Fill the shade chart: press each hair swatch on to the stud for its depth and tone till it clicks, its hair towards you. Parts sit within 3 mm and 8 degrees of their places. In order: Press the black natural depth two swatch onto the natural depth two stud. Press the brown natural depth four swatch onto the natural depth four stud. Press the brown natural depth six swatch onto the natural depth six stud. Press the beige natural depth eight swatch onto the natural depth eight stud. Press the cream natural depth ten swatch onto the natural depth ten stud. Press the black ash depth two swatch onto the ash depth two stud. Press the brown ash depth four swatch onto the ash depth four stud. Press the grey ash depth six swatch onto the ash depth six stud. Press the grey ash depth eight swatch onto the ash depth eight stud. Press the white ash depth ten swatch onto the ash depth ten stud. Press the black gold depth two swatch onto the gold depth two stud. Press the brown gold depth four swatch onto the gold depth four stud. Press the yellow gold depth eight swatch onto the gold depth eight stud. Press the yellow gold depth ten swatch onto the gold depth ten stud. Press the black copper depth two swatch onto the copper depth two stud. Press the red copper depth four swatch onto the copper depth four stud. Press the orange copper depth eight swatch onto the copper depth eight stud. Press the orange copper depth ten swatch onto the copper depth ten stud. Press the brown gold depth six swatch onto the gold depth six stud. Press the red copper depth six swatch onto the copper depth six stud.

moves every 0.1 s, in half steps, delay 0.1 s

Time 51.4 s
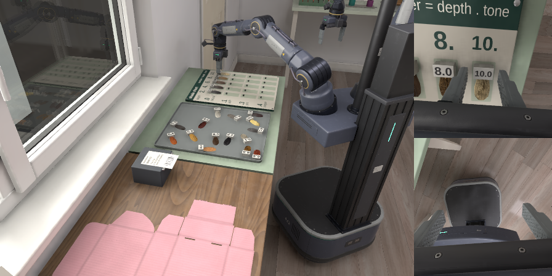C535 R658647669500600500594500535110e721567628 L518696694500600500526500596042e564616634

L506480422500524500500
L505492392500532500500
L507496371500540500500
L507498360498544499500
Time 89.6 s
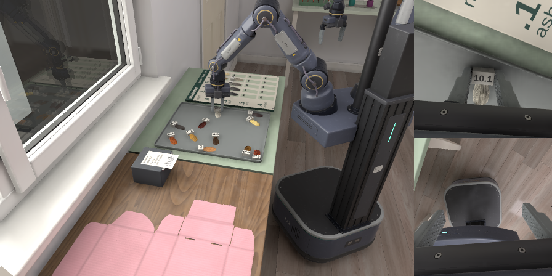C535 R657647669500600500594500535110e721567628 L512703593500600500600500503030e556583569

L501496498
L501482498
L503466499500500500490
L506448507500498500500
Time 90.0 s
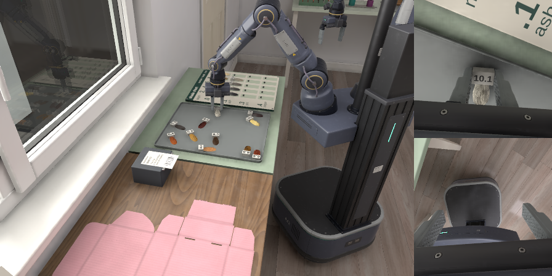C535 R657647669500600500594500535110e721567628 L512701592500600500600500503029e556583569

L508440518500494500500
L514456545500482500500
L524478574500470500500
L531492603500460500500
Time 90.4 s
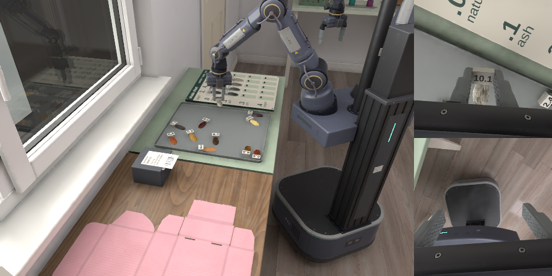C535 R658647669500600500594500535110e721567628 L514691600500600500599500513029e562578569

L536496625500452500500
L539498632500450500500
L542498636500448500500
L541498633500446500500
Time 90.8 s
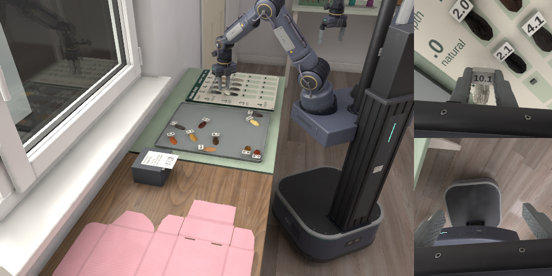C535 R657647669500600500594500535110e721567628 L522690627500600499588500547029e560580580

L540498635502446501500
L541498638502446501500
L541500633502448501500
L540502631500448500500e511542591
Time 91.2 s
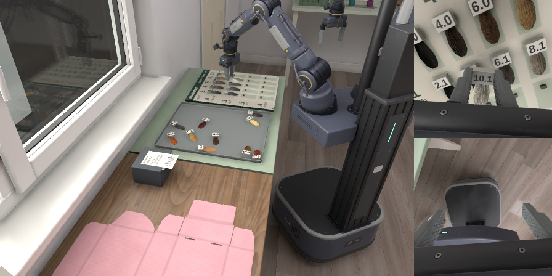C535 R658647669500600500594500535110e721567628 L530690657500600500563500578029e560585598

L539506628500450500500e514550592
L535516616502454501500e518552587
L528522591502464501500e518548572
L515518554502478501500e510534545
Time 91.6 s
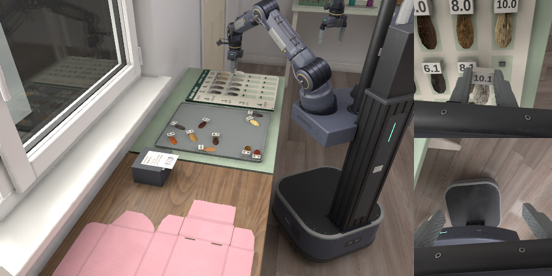C535 R658647669500600500594500535110e721567628 L538693683501600499532501595029e564595618

L507510526502488501500
L501504507
hold
hold
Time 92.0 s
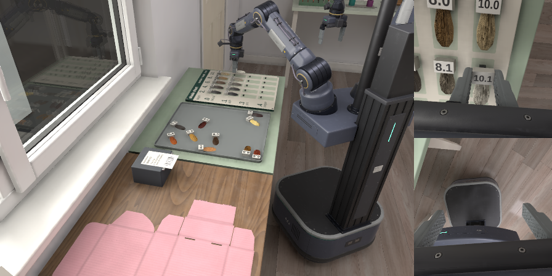C535 R658647669500600500594500535110e721566628 L539695689500600500524500597029e565600624

hold
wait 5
L499508497
L500520496
L499522497
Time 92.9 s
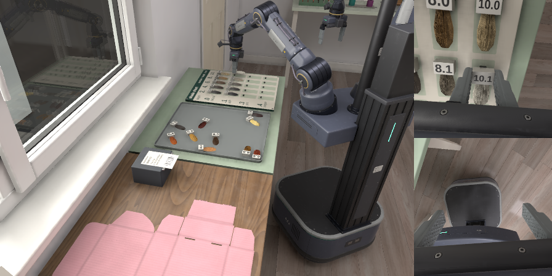C535 R658647669500600500594500535110e721566628 L539697689500600500525500597029e565601624

L501518498
L501516498
L501514498
L501508498
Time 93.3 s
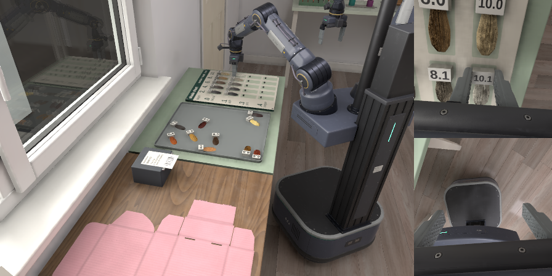C535 R658647669500600500594500535110e721566628 L539701689500600500524500597029e564602626

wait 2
L502504496500500500514
L502500496500500500513
hold
L502498496
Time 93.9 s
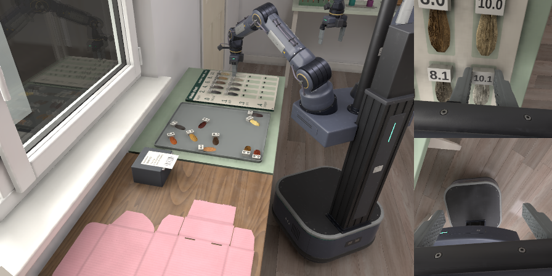C535 R658648669500600500594500535110e721566628 L539701689500600500524500597029e564603626

L501486498
L501470498
L499454493
L492448484
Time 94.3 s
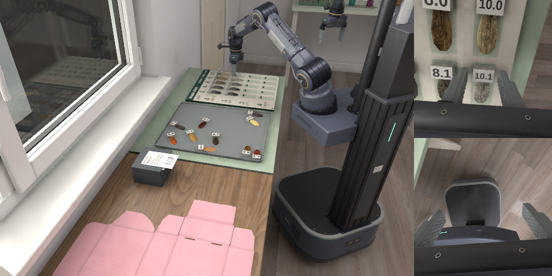C535 R658647669500600500594500535110e721566628 L539698689500600500524500597042e565601625

L479460461500502500500
L464478436500504500500
L447492412498506499500
L438498397500508500500
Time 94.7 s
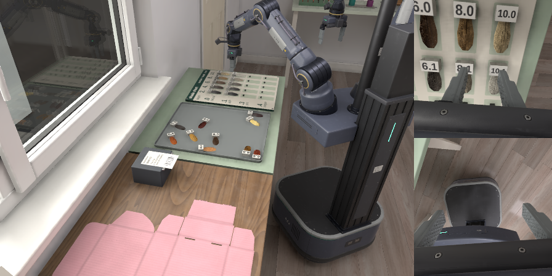C535 R658647669500600500594500535110e721566628 L534690681500600500526500597042e564595617

L436498387500508500500
L437498388500508500500
L437498390500508500500
L435498389498508499500
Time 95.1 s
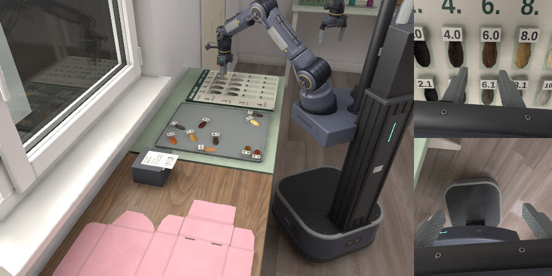C535 R658647669500600500594500535110e721566628 L521690657500600500532499595042e558589603

L434498387497508501500
L435498389499508502500
L436498387500508500500
L434498387500508500500
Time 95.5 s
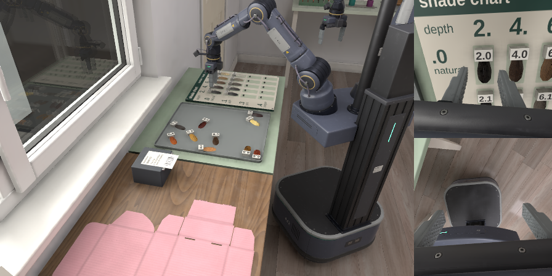C535 R658647669500600500594500535110e721566628 L506690633500600500538500593042e555587590

L436498387500510500500
L436498387500508500500
L436498387499508502500e478518454
L436498387499508502500
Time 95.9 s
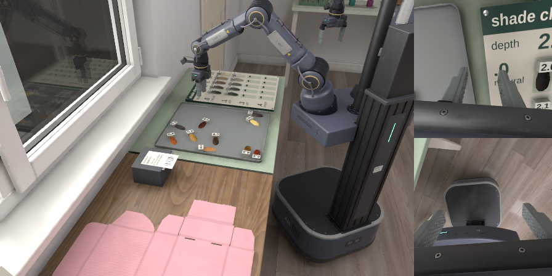C535 R657647669500600500594500535110e721566628 L492690609500600500544500590042e551589580

L437498390500508500500
L435498389500508500500
L436500387500508500500
L437500390499508502500
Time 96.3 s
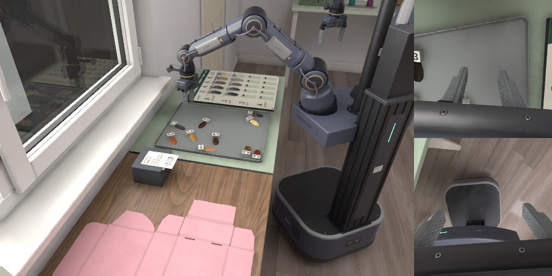C535 R657647669500600500594500535110e721567628 L477690585501600500549500587042e545595571

L447504407499508502500
L458508427499506502500
L472506452
L487502478
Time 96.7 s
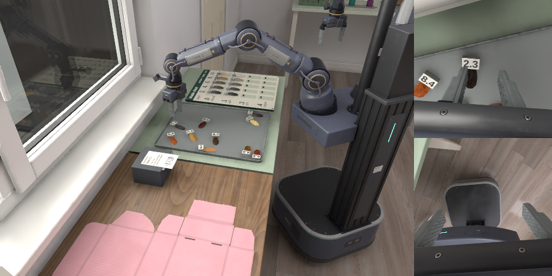C535 R657647669500600500594500535110e721567628 L465691564500600500554500584042e538605564

L497500490
hold
L503498499500500500500
hold
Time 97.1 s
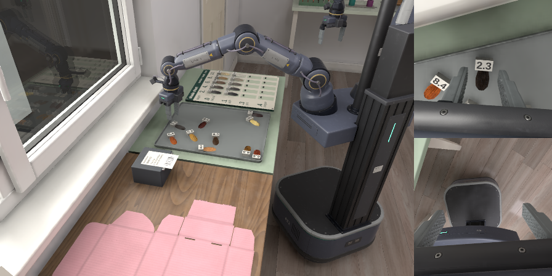C535 R657647669500600500594500535110e721567628 L463692561500600500554500584042e537607563

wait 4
L502498501
hold
hold
L503496499
hold
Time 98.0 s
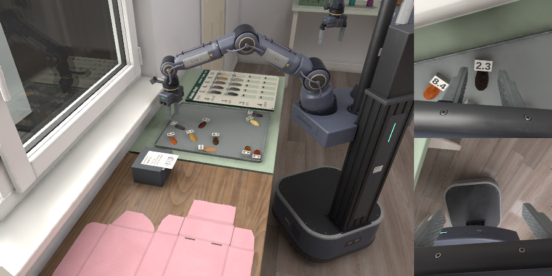C535 R657647669500600500594500535110e721567628 L463692561500600500554500584042e537607563

L503504499
L503518499
L503532499
L503538499
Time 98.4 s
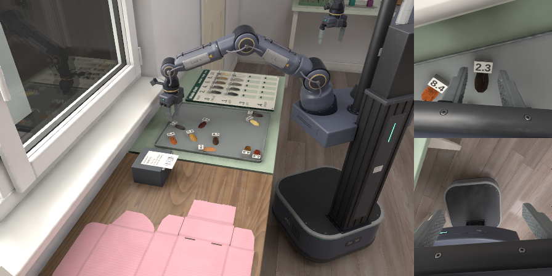C535 R657647669500600500594500535110e721567628 L463695561500600500554500584042e537608563

L503534499
L503528499
L501514498500500500480
L503504499
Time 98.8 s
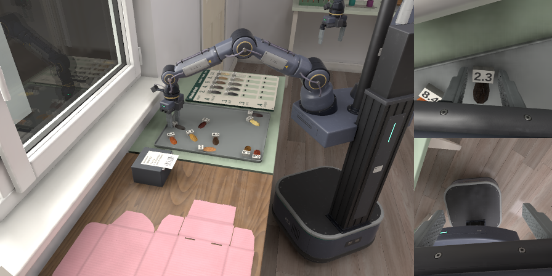C535 R657647669500600500594500535110e721567628 L463702561500600500554500584042e535611563

hold
L503498499
hold
hold
L503490499
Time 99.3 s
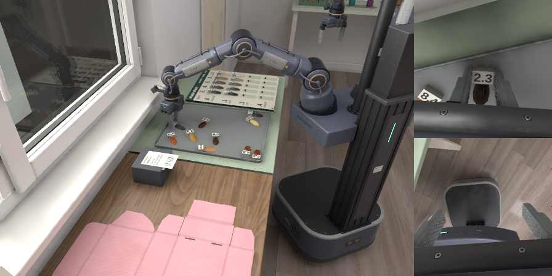C535 R657647669500600500594500535110e721567628 L463703561500600500554500584029e535612563

L503474499500500500490
L504456502
L509440506
L525444519500498500500
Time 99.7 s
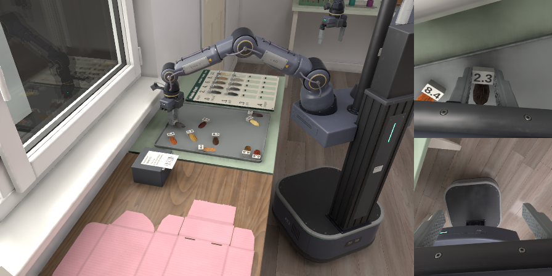C535 R657647669500600500594500535110e721567628 L464698561500600500554500584029e536609563

L550464537500494500500
L572484555500492500500
L590494567500490500500
L601496576500490500500
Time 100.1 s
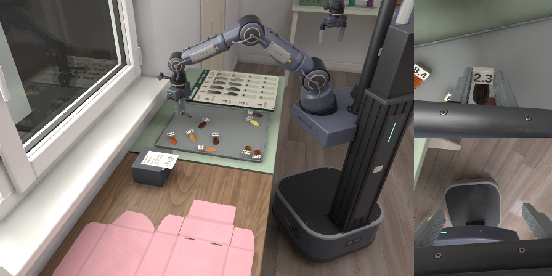C535 R657647669500600500594500535110e721567628 L473690569500600500551500586029e543597566

L606498580500488500500
L606498580500488500500
L604498579501488498500
L604498579501488498500
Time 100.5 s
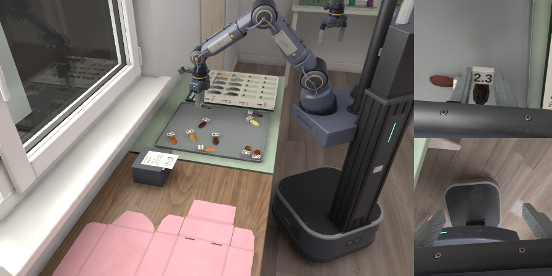C535 R658647669500600500594500535110e721567628 L495690586499600499543501590029e555584571

L606498580501488498500e539470505
L606498580500490500500
L602498578500490500500
L601500580501488498500
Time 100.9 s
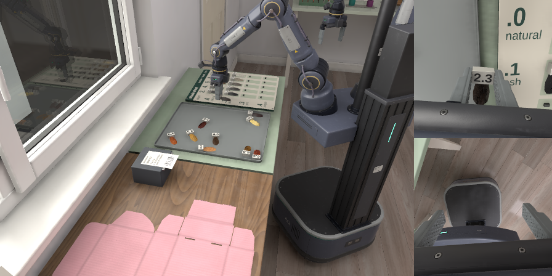C535 R657647669500600500594500535110e721567628 L517690604500600499536501593029e564577573

L602504578501488498500
L592510570502488501500
L581518561502490501500
L558520543501494498500
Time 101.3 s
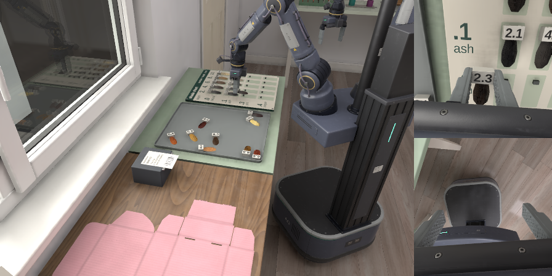C535 R658647669500600500594500535110e721567628 L538691621499600500527501596029e568575578

L531516524501496498500
L514508508
hold
hold
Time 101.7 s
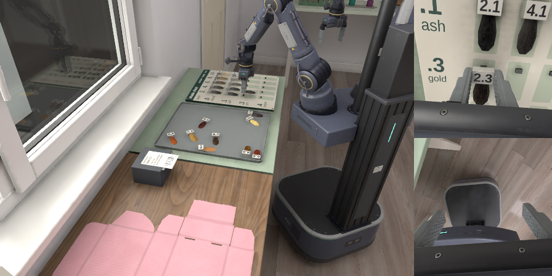C535 R658647669500600500594500535110e721567628 L547695627500600500524500597029e568575582

L500498500
hold
hold
L503508499
L503520499
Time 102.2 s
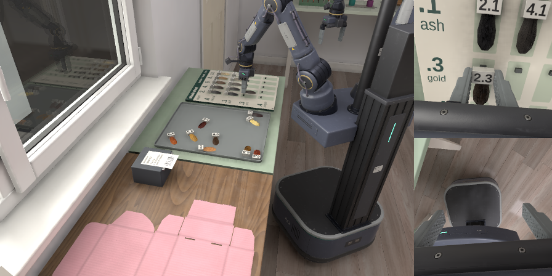C535 R658647669500600500594500535110e721567628 L547695627500600500524500597029e568576582

L501522498
L501518498
L500514500
L500512500
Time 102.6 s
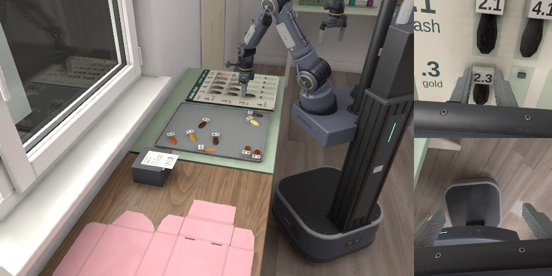C535 R658647669500600500594500535110e721567628 L547700627500600500524500597029e566577585

L503506499
L503504499
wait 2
L503502499499500502514
L503500499499500502513
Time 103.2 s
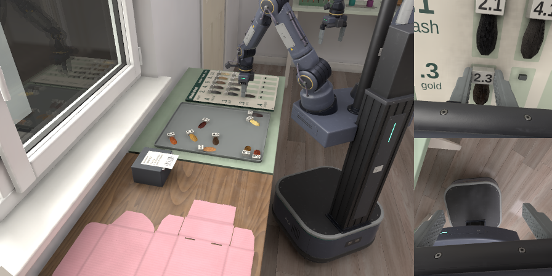C535 R658647669500600500594500535110e721567628 L547701627500600500524500597029e565578586

hold
L503498499
L503486499
L501472498
